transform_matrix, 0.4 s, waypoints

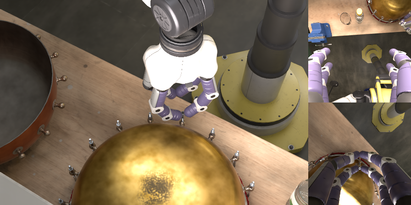R 664 2 120, 0 0 -100, -78 63 0, 0, tips 30 -10 234, 29 11 233, -29 16 235, -29 -15 235. L 492 353 399, 0 0 -100, 0 -100 0, 202, tips 29 117 235, 29 -117 235, -29 -117 235, -29 117 235. Camera 1131 300 1101, -38 -31 -87, -58 81 -3
right matrix: -0.628 -0.778 0.002 0.664 -0.778 0.628 0.003 0.002 -0.004 0.000 -1.000 0.120; gripper: 0.000; thumb: 0.030 -0.010 0.234; index: 0.029 0.011 0.233; middle: -0.029 0.016 0.235; ring: -0.029 -0.015 0.235
left matrix: 1.000 0.001 0.000 0.492 0.001 -1.000 0.000 0.353 0.000 0.000 -1.000 0.399; gripper: 0.202; thumb: 0.029 0.117 0.235; index: 0.029 -0.117 0.235; middle: -0.029 -0.117 0.235; ring: -0.029 0.117 0.235

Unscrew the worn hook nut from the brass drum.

right matrix: -0.634 -0.773 0.005 0.664 -0.773 0.634 0.002 0.001 -0.005 -0.003 -1.000 0.121; gripper: 0.008; thumb: 0.030 -0.019 0.234; index: 0.029 0.019 0.234; middle: -0.029 0.019 0.234; ring: -0.029 -0.018 0.234
left matrix: 1.000 0.001 0.000 0.492 0.001 -1.000 0.000 0.353 0.000 0.000 -1.000 0.400
